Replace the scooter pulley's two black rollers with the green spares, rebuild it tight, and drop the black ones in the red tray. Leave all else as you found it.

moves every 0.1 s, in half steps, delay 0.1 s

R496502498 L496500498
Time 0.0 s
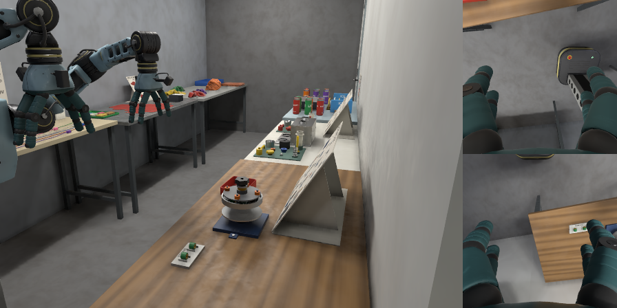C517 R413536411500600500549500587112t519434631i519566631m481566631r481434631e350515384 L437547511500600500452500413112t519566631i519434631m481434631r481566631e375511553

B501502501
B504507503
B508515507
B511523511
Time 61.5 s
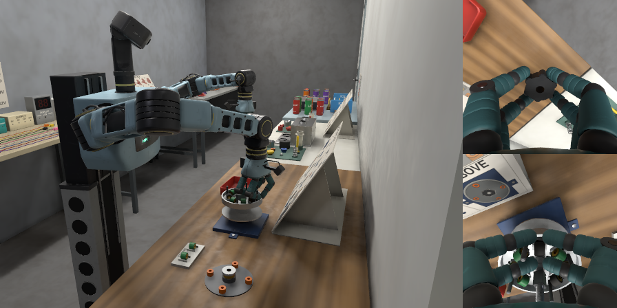C517 R518603471500600499434499425005t519489607i519510606m481511606r481490606e461529423 L515580600500600500466500594018t518515629i519480631m481486629r481520631e454538644

Li501507498m501502499r501492497
Li501507498r501492498
Li501507498r501492498
Li501507498r501492498
Rt500505500i500495500m500495500r500505500 Li501507498m501502500r501492498
Li501507498r501492498
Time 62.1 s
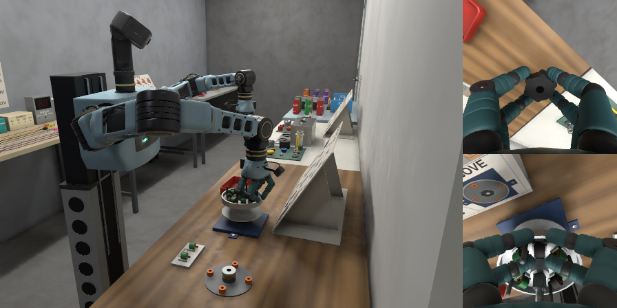C517 R518603471500600499434499425010t519487609i519514609m481513609r481487609e461530423 L515580600500600500466500594018t518515629i519480631m481486629r481520631e454538644

Rt500505500i500495500m500495500r500505500 Li501507498r501492498
Rt500505500i500495500m500495500r500505500 Li501507498m501502499
R498492499t500504500i500495500m500500499r500500499 Li501507498
R498476499t500500499i500499499m500498498r500502498
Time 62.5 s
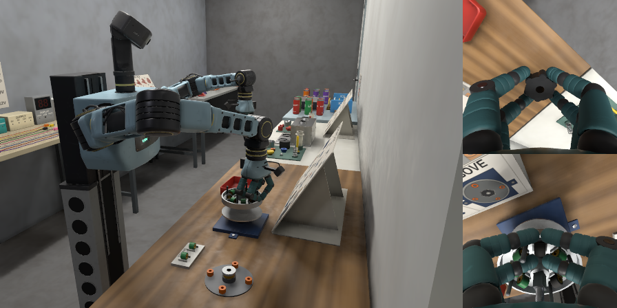C517 R518603471500600500434499425000t519492609i519509609m481510610r481490610e461530423 L515580600500600500466500594018t518515629i519480631m481486630r481520631e454538644

R498444504501500498500t500500498i500499498m500497497r500503497
R497404507
R495392537500498500500i500498498m500496497r500504497
R491408579500494500500i500499499m500497498r500503498e516454549
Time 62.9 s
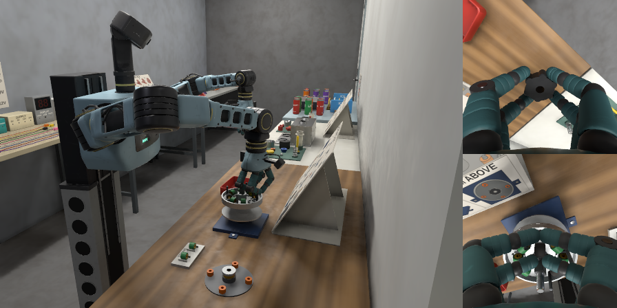C517 R518595471500600500434500425000t519493608i519507608m481510610r481490609e460527423 L515580600500600500466500594018t518515629i519480631m481486629r481520631e454538644

R490442622500490500500e535462574
R488472650500488500500e546474595
R487490663502488501500e549486607
R484502666502488501500
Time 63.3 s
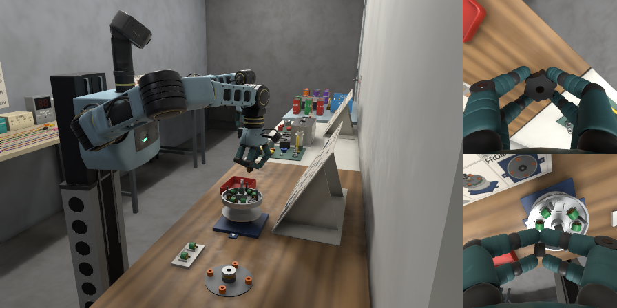C517 R517583487501600499438500422000t519493608i519507608m481510610r481490609e464520432 L515580600500600500466500594018t518515629i519480631m481486629r481520631e454538644

R484512666502488501500
R484524664500488500500
R486542660503488499500
R487564654503488499500
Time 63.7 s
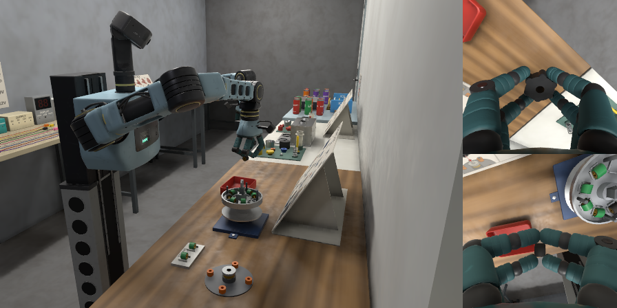C517 R515584514500600499443499418000t519493608i519507608m481510610r481490609e472521452 L515580600500600500466500594018t518515629i519480631m481486629r481520631e454538644

R488590635503490499500
R489616609503492499500
R492628577502494496500
R493624545
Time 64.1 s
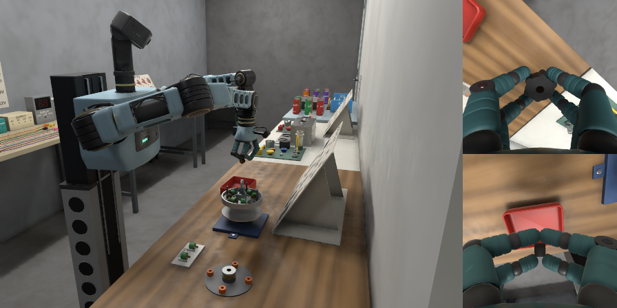C517 R513596537499600499448498415000t519493608i519507608m481510610r481490609e475529473 L515580600500600500466500594018t518515629i519480631m481486629r481520631e454538644

R497596523
R497558507
hold
hold
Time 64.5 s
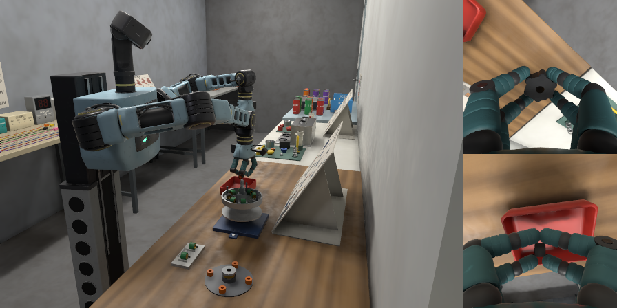C517 R512613544500600499449499414000t519493608i519507608m481510610r481490609e476539479 L515580600500600500466500594018t518515629i519480631m481486629r481520631e454538644

hold
R499502497
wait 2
R499502497
R500502496 Lr500491497
hold
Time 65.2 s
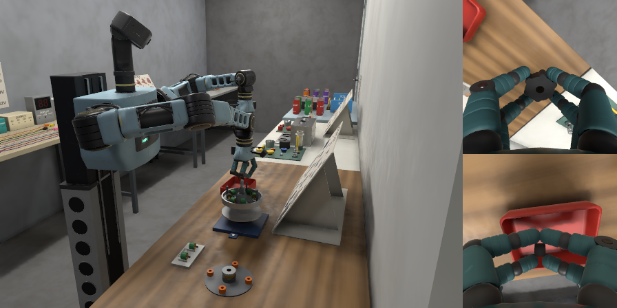C517 R512614543500600500449500414000t519493608i519507608m481510610r481490609e476539479 L515580600500600500466500594018t518515629i519480631m481486629r481520631e454538644

hold
hold
hold
R497494497502502501500t500498500i500501500m500498498r500501498
R495468491502510501500t500495501i500504501m500501499r500499499
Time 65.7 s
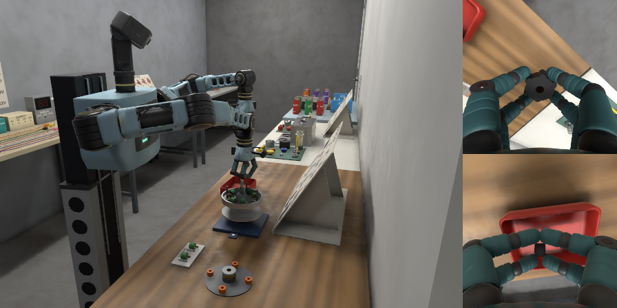C517 R513614543500600500449500414000t519493608i519507608m481510610r481490609e476539479 L515580600500600500466500594018t518515629i519480631m481485629r481520631e454538644

R493436477500524500500t500494501i500506501m500503500r500497500
R484412447500556500500t500495501m500504500r500496500e493426442
R476406417500590500500m500503500r500497500e487410416
R469420392499618502500e478410396
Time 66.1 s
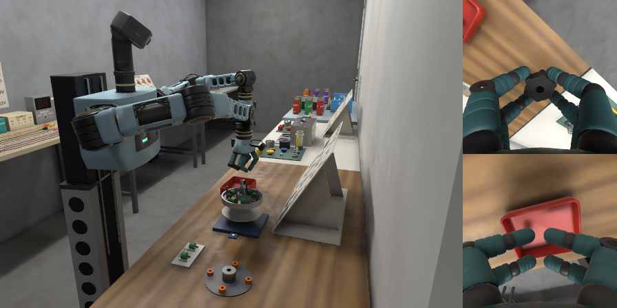C517 R511604539501600500435501424009t519487609i519512609m481513609r481487609e476533474 L515580600500600500466500594018t518515629i519480631m481485629r481520631e454538644

R467438378501634503500i500501500e468416390
R465458373500642504500
R463470370500646504500
R463480370498646504500
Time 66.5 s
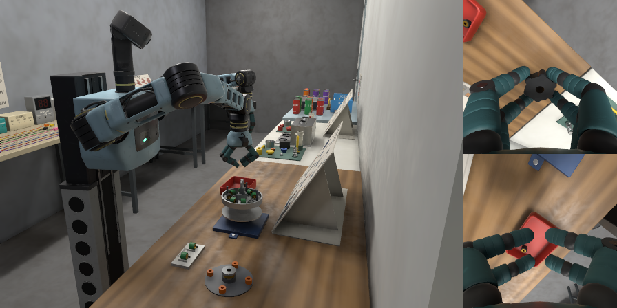C517 R507595522501600501402502478011t519486609i519513609m481514609r481486609e472519457 L515580600500600500466500594018t518515629i519480631m481485629r481520631e453538644

R463488370498646504500
R463494372498646504500e433450418
R463498372501646503500e428454425
R463502372499644502500e428470420
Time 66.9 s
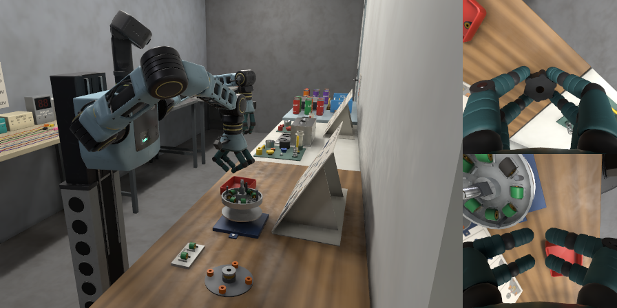C517 R501592499501600501423500564011t519486609i519514609m481514609r481486609e462510441 L515580600500600500466500594018t518515629i519480631m481485629r481520631e453538644

R466508380499634502500e439504410
R473526407498604504500e463522425
R481542439499568502500
R490540469499536502500
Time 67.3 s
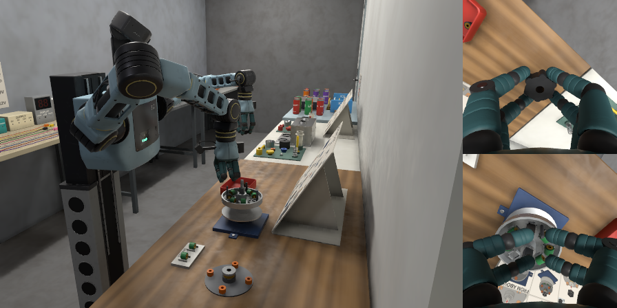C517 R496594481501600501483499599011t519486609i519514609m481514609r481486609e452508427 L515580600500600500466500594018t518515629i519480631m481485629r481520631e454538644

hold
hold
hold
hold
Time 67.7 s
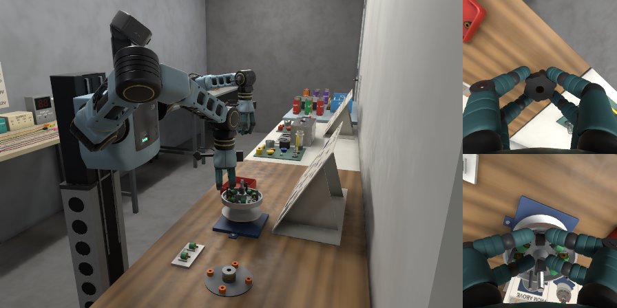C517 R495598478500600500493500600011t519486609i519514609m481514609r481486609e451510425 L515580600500600500466500594018t518515629i519480631m481485629r481520631e454538644

R496512498
R496520500
R496528500
R497526501e511518496
R498524499e510522491
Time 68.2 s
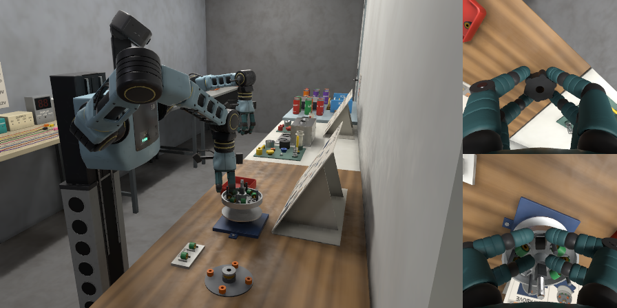C517 R495600479500600500493500600011t519486609i519514609m481514609r481486609e452511425 L515580600500600500466500594018t518515629i519480631m481485629r481520631e454538644

R498518499e509524489
R498512499
hold
hold
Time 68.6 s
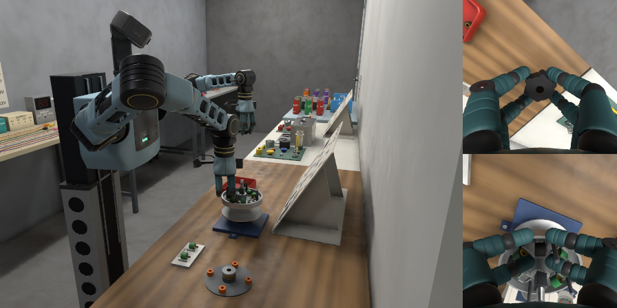C517 R495603479500600500493500600011t519486609i519514609m481514609r481486609e454514424 L515580600500600500466500594018t518515629i519480631m481485629r481520631e454538644

hold
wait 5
Rt500505500i500495500m500495500r500505500
hold
Rt500505500i500495500m500495500r500505500
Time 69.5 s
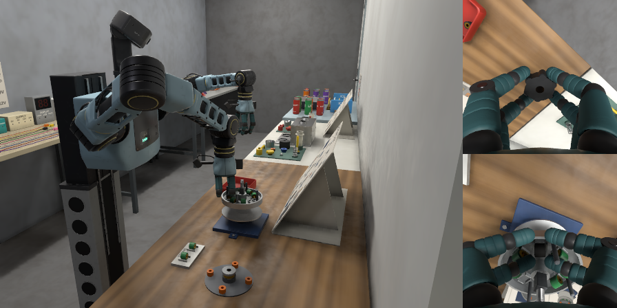C517 R495603479500600500493500600007t519489609i519512609m481512609r481488609e454514424 L515580600500600500466500594018t518515629i519480631m481485629r481520631e454538644

Rt500505500i500495500m500495500r500505500
R496502500t500505500i500495500m500500499r500500499
Rt500501499i500499499m500497498r500503498
Ri500499498
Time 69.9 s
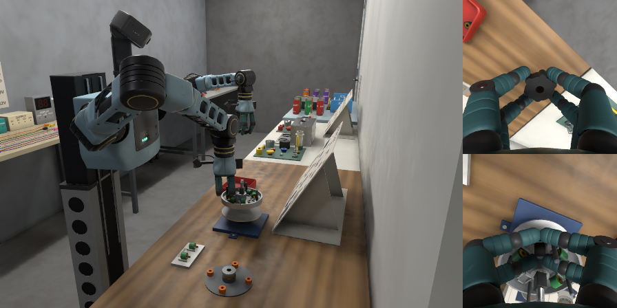C517 R495603479500600500493500600000t519494610i519507610m481510610r481490610e454514424 L515580600500600500466500594018t518515629i519480631m481485629r481520631e454538644

Rt500499498r500503498
R498492499
R498476499t500501499i500498498m500496497r500505497
R498444504 Li499507498m499502499
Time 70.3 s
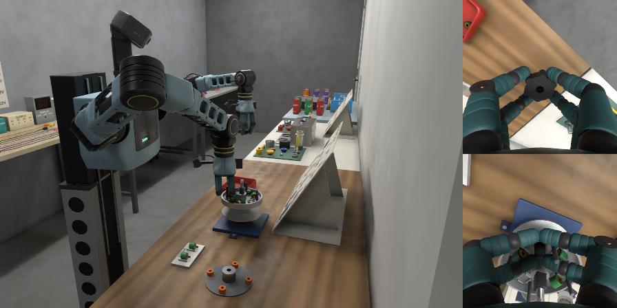C517 R495603479500600500493500600000t519493608i519507608m481510609r481490609e454514424 L515580600500600500466500594018t518515629i519480631m481485629r481520631e454538644

R500408509 Li499507498m499502499
R503396537500498500500t500499500i500500499m500497498r500503498 Li499507498m499502499
R511408579500494500500t500499500i500500499 Li499507498
R516440621499490502500t500501500i500500499 Li499507498
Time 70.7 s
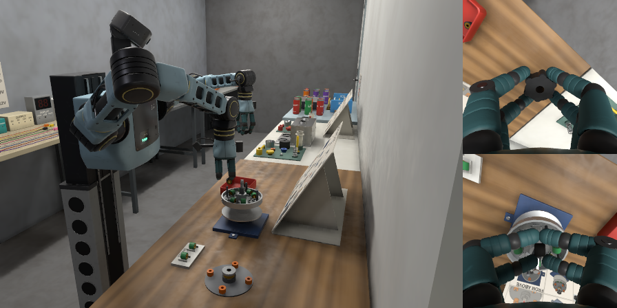C517 R496589482501600500493500600000t519492608i519507608m481510609r481490609e451510423 L515580600500600500466500594018t518515629i519480631m481485629r481520631e454538644

R522472648499490502500t500502499i500498499m500495497r500504497 Li499507498
R522500658500488500500 Li499507498
R521522660503488499500 Li499507498
R519542655503488499500t500499500i500500501m500497498r500503498 Li499507498m499502500r499492498
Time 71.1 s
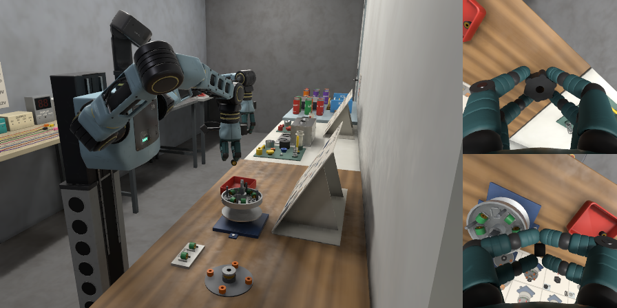C517 R500584504499600499487501599000t519493608i519507607m481510609r481490609e460507440 L515580600500600500466500594018t518515629i519480631m481485629r481520631e454538644

R519564649503490499500 Li499507498m499502500r499492498
R517590630503492499500 Li499507498
R514618607503492497500t500501500i500499499 Li499507498m499502499r499492497
R508628576t500502499i500498498m500496497r500504497 Li499507498m499502499r499492497
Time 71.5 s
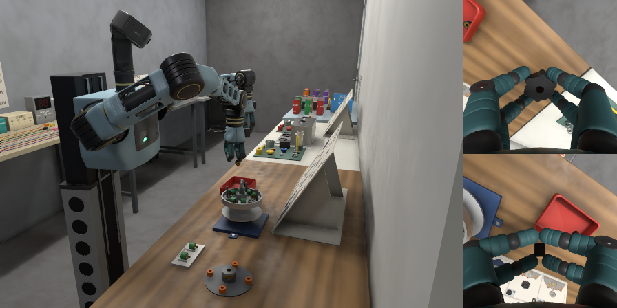C517 R503594527498600499482501598000t519492608i519507608m481510609r481490609e469514461 L515580600500600500466500594018t518515629i519480631m481485629r481520631e454538644

R504622545 Li499507498m499502499r499492497
R499594522 Li499507498m499502499r499492498
R499558508t500500501i500500501m500497498r500503498 Li499507498m499502499r499492498
Rt500500501i500500501 Li499507498m499502499r499492498
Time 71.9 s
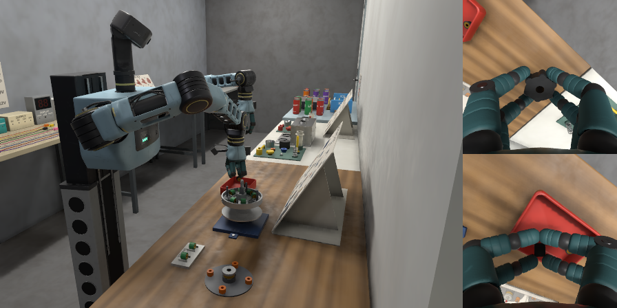C517 R504612535499600500480500598000t519493608i519506607m481510609r481490609e474525473 L515580600500600500466500594018t518515629i519480631m481485629r481520631e454538644

R498508499i500499500 Li499507498m499502499
Rt500501499i500499499r500504498 Li499507498m499502499
Ri500498498m500496497r500504497 Li499507498m499502500r499492498
Li499507498m499502500r499492498
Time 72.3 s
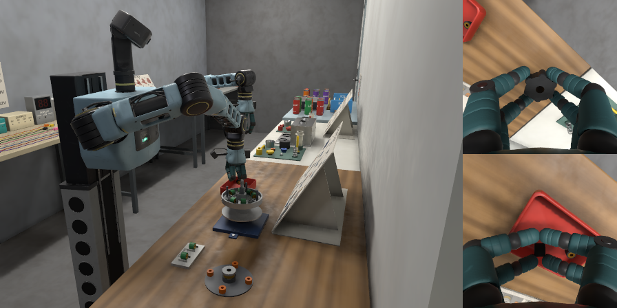C517 R504614535500600500480500598000t519493609i519507608m481510609r481490609e474526473 L515580600500600500466500594018t518515629i519480631m481485629r481520631e453538644

Rt500501499 Li499507498m499502500r499492498
Rt500500499i500500499m500497498r500503498 Li499507498m499502499r499492497
Rt500500499i500501500 Li499507498m499502499r499492497
Rt500500501i500500501 Li499507498m499502499r499492497
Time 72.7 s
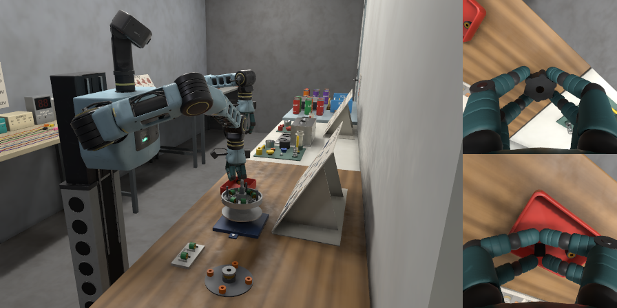C517 R504614535500600500480500598000t519493608i519507607m481510609r481490609e474526473 L515580600500600500466500594018t518515629i519480631m481485629r481520631e453538644

Rt500501500i500498499m500496497r500504497 Li499507498m499502499r499492498
Li499507498m499502499r499492498
Rt500501499 Li499507498m499502499r499492498
Rt500500499i500500499m500497498r500503498 Li499507498m499502500r499492498
Ri500501500 Li499507498m499502500r499492498
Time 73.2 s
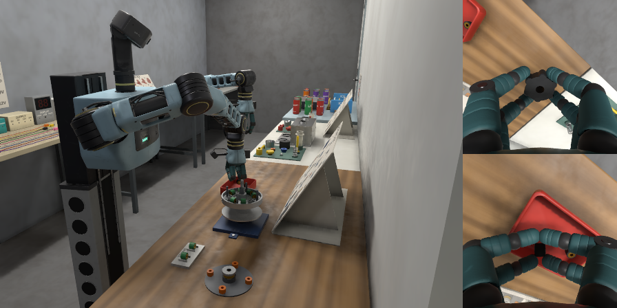C517 R504614535500600500480500598000t519493608i519507608m481510609r481490609e474526473 L515580600500600500466500594018t518515629i519480631m481486629r481520631e453538644

Ri500500501 Li499507498m499502500r499492498
Rt500501499i500498499m500496497r500504497 Li499507498m499502499r499492497
Rt500501500 Lt501499499i499507498m499502499r499492497
Li499507498m499502499r499492497
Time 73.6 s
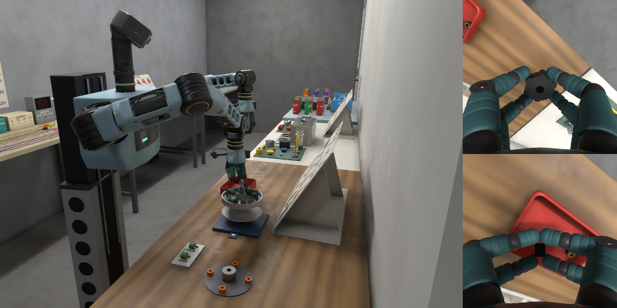C517 R504614535500600500480500598000t519493608i519507608m481510609r481490609e474526473 L515580600500600500466500594018t518515629i519480631m481485629r481520631e453538644

Ri500499499 Li499507498m499502499r499492498
Rt500497501i500503501m500500499r500500499 Lt500499500i499507498m499502499r499492498
Rt500494501i500506502m500503500r500497500 Li499507498m499502499r499492498
Rt500494501i500507502r500496500 Li499507498m499502500r499492498
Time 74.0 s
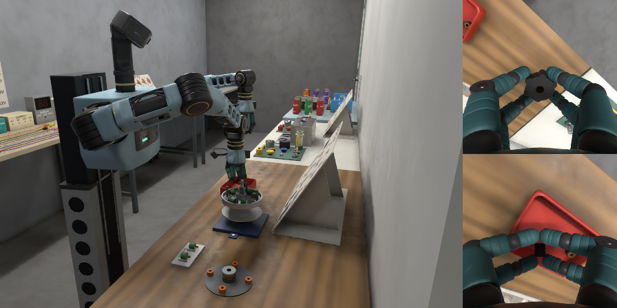C517 R504614535500600500480500598000t519491608i519508608m481510609r481490609e474526473 L515580600500600500466500594018t519515629i519480631m481486629r481520631e453538644

Ri500505501m500503500 Li499507498m499501500r499492498
Li499507498m499502500r499492498
R494482489500496500500 Li499507498m499502499r499492498
R490450474500492500500 Li499507498m499502499r499492498
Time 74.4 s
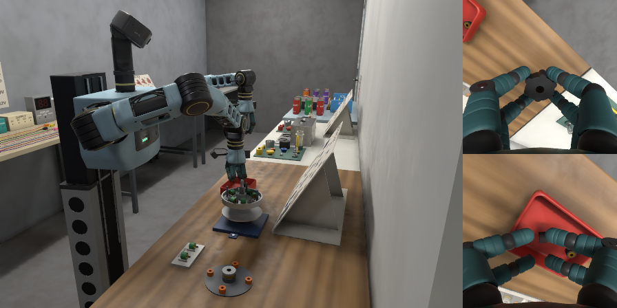C517 R504614535500600500480500598011t519486609i519513609m481513609r481486609e474526473 L515580600500600500466500594018t519515629i519480631m481485629r481520631e453538644

R478426440500484500500 Li499507498m499502499r499492498
R467422402500474500500 Li499507498m499502499r499492497
R455434369500466500500 Li499507498m499502500r499492498
R450450351499460502500e449448359 Li499507498m499502500r499492498
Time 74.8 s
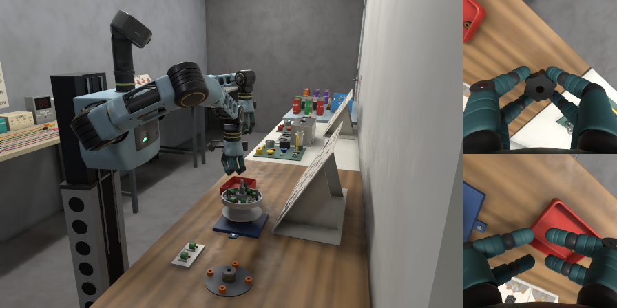C517 R501603525501600501470500596011t519486609i519514609m481513609r481486609e472519464 L515580600500600500466500594018t519515629i519480631m481486629r481520631e453538644

R447466343497456501500 Li499507498r499492498
R444478340497456501500 Li499507498m499502499r499492498
R443488337497454501500 Li499507498m499502499
R443494337497456503500 Li499507498m499502499r499492497
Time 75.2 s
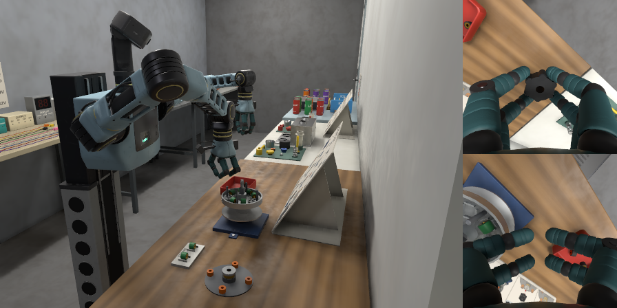C517 R493597500502600501449500586011t519486609i519514609m481513609r481486609e463511440 L515580600500600500466500594018t519515629i519480631m481486629r481520631e453538644

R443500337497454503500 Li499507498m499502499r499491497
R442504339497454503500e386562358 Li499507498m499502499r499492497
R442508339499454502500e372604360 Li499507498m499502499r499492498
R443514337497456501500e358626376 Li499507498m499502499r499492498
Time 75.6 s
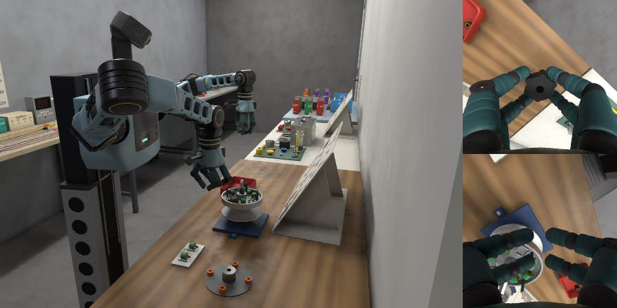C517 R484596474501600501428500570011t519486609i519514609m481513609r481486609e446515416 L515580600500600500466500594018t519515629i519480631m481486629r481520631e453538644

R445524338497456501500e347636401
R445532338495456502500e342630432
R445550347495458502500
R447568354495462502500
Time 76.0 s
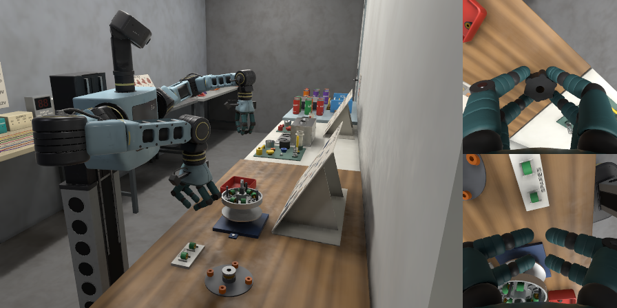C517 R476600448501600502413500550011t519486609i519514609m481513609r481486609e422537397 L515580600500600500466500594018t519515629i519480631m481486629r481520631e453538644

R458586383495470502500
R469596421496480500500
R483582460496488500500
R490552483
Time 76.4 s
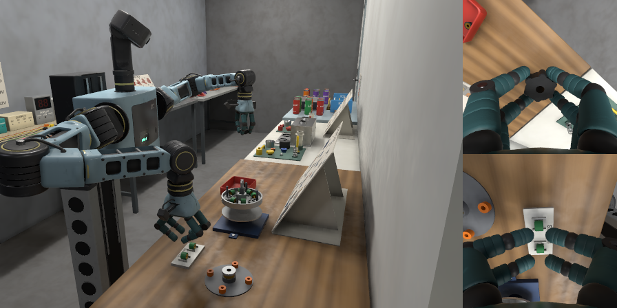C517 R470613430500600501406500535011t519486609i519514609m481513609r481486609e402550396 L515580600500600500466500594018t519515629i519480631m481486629r481520631e453538644

hold
hold
hold
hold
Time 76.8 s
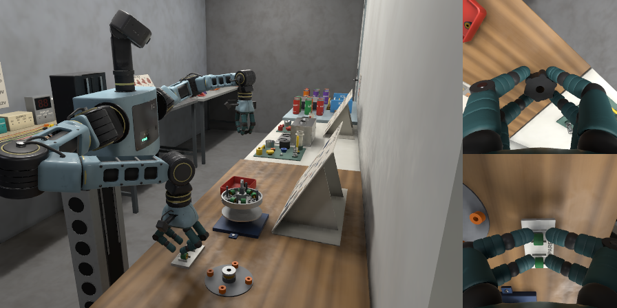C517 R469617429500600500406500534011t519486609i519514609m481513609r481486609e401551396 L515580600500600500466500594018t519515629i519480631m481486629r481520631e454538644

R500504496500498500500
R501508492
R501514492
R500518496
R499520497
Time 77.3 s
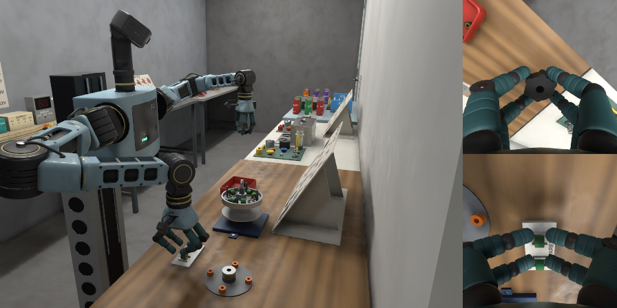C517 R469618428500600500405500533011t519486609i519514609m481513609r481486609e401551396 L515580600500600500466500594018t519515629i519480631m481486629r481520631e454538644

R498520499
R498518499
R499516502
hold
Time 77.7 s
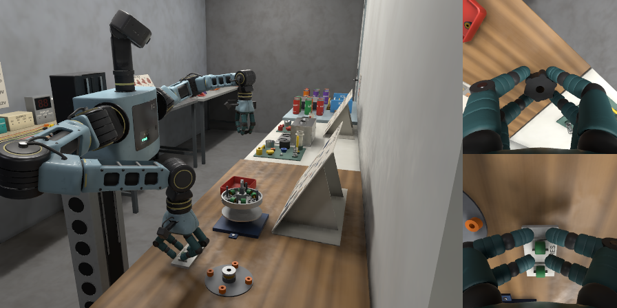C517 R469621428500600500406500533011t519486609i519514609m481513609r481486609e401551396 L515580600500600500466500594018t519515629i519480631m481486629r481520631e454538644

hold
hold
R498502499
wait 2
Rt500505500i500495500m500495500r500505500
hold
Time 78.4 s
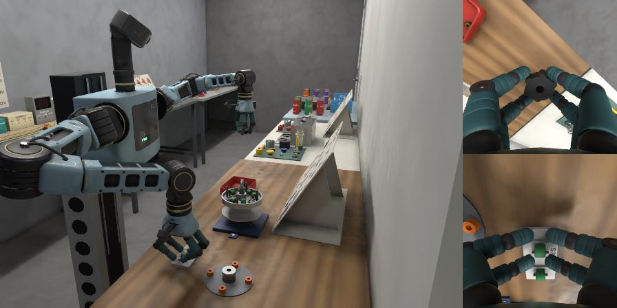C517 R469622428500600500406500533011t519486609i519514609m481513609r481486609e402551396 L515580600500600500466500594018t519515629i519480631m481486629r481520631e454538644

Rt500505500i500495500m500495500r500505500 Lr500491497
Rt500505500i500495500m500501500r500500499
Rt500505500i500495500m500501500r500499500
Rt500500499i500499498m500497498r500503498
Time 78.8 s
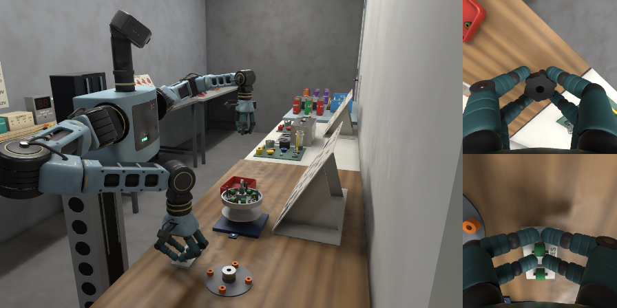C517 R469622428500600500406500533000t519492609i519508609m481510609r481490609e402551396 L515580600500600500466500594018t519515629i519480631m481486629r481520631e454538644

Rt500501498i500498497m500495498r500505498
hold
R500492500t500502499i500497498m500494498r500506498
R498474499t500501500i500498499m500495498r500505498
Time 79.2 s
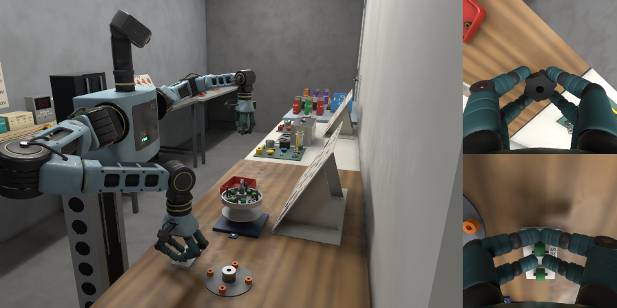C517 R469622428500600500406500533000t519494608i519507608m481510609r481490609e402551396 L515580600500600500466500594018t519515629i519480631m481486629r481520631e454538644

R499440502
R500400504500502500500 Lt499499500
R505370513500508500500i500498499
R513352525500516500500
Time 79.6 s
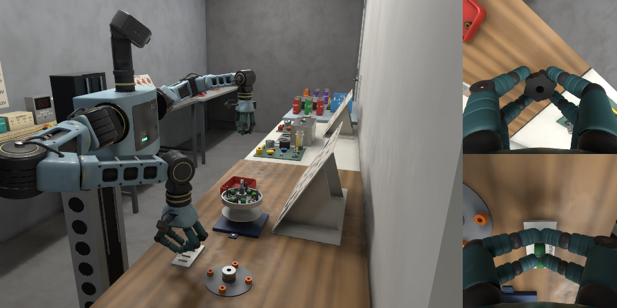C517 R469614428500600500406500533000t519494609i519507608m481510610r481490610e400551396 L515580600500600500466500594018t519515629i519480631m481486629r481520631e454538644

R521350546499530502500
R533356569501544503500
R546376593501560503500
R558402615502576501500e628408522
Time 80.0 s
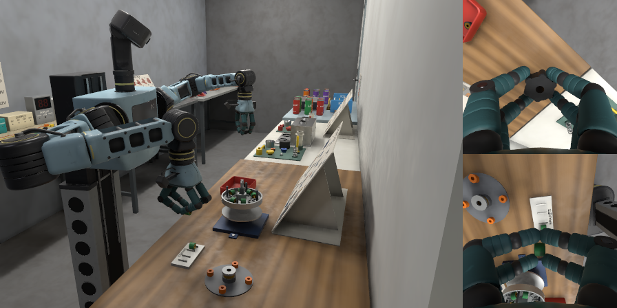C517 R473590434501600499411501546000t519494609i519507608m481510610r481490610e407545396 L515580600500600500466500594018t518515629i519480631m481485629r481520631e454538644

R565432634502588501500e639402542
R571460645502596501500e642404561
R573484651502598501500
R573504651503598499500
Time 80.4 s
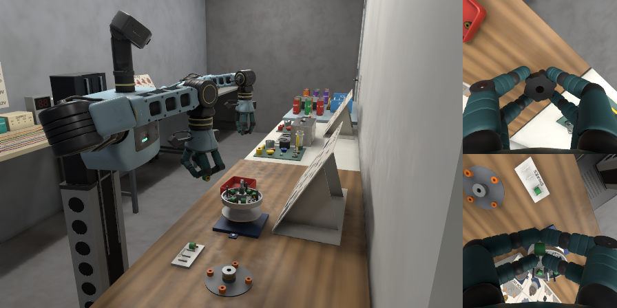C517 R483576453500600499440501580000t519494609i519507608m481510610r481490610e429530401 L515580600500600500466500594018t518515629i519480631m481485629r481520631e454538644

R562542630503586499500
R547590597503564497500
R527622558503540497500
R510628526e538532517
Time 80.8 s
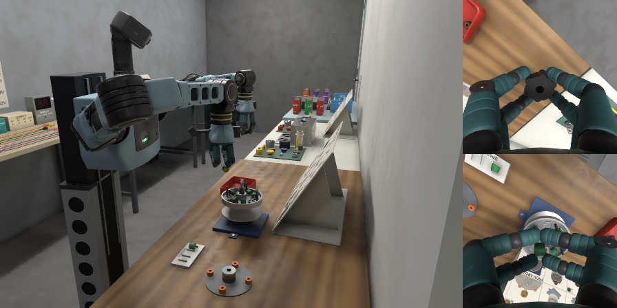C517 R494581475499600499485501599000t519494609i519507608m481510610r481490610e449522414 L515580600500600500466500594018t518515629i519480631m481485629r481520631e454538644

R502600510
R497560503
R497528501
hold
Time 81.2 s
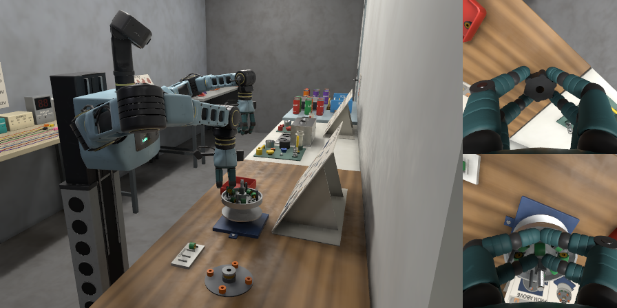C517 R496598479499600500493500600000t519494609i519507608m481510610r481490610e455527417 L515580600500600500466500594018t518515629i519480631m481485629r481520631e454538644

hold
hold
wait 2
R498506499
R498510499500498500500
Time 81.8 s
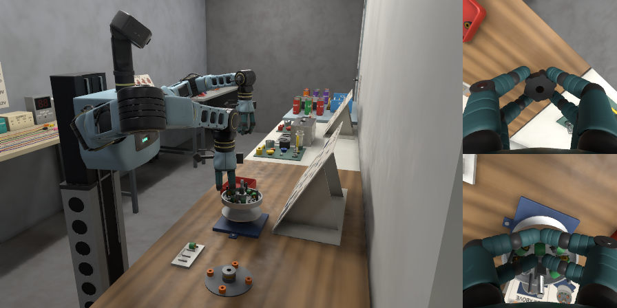C517 R495599479500600500493500600000t519494609i519507608m481510610r481490610e454527416 L515580600500600500466500594018t518515629i519480631m481485629r481520631e454538644

R498514499
R498514499
hold
R496508500
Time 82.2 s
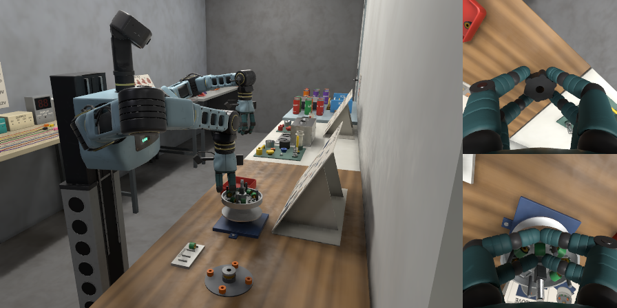C517 R496601479500600500493500600000t519494609i519507608m481510610r481490610e455528416 L515580600500600500466500594018t518515629i519480631m481485629r481520631e454538644

Lm500501500
Lr500492498
R498502499
hold
